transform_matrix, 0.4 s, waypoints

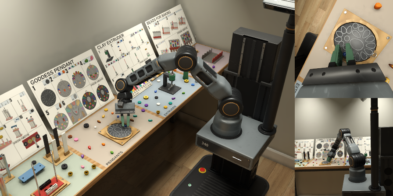R 388 -385 818, 44 37 -82, 65 -76 1, 14. Base. Camera 1399 518 1879, -66 -50 -56, -60 80 0
matrix: 0.621 0.650 0.438 0.388 0.535 -0.760 0.369 -0.385 0.573 0.005 -0.820 0.818; gripper: 0.014
base: 0.000 0.000 0.000

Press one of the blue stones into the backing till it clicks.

matrix: 0.645 0.650 0.401 0.387 0.550 -0.760 0.346 -0.386 0.530 -0.002 -0.848 0.826; gripper: 0.000
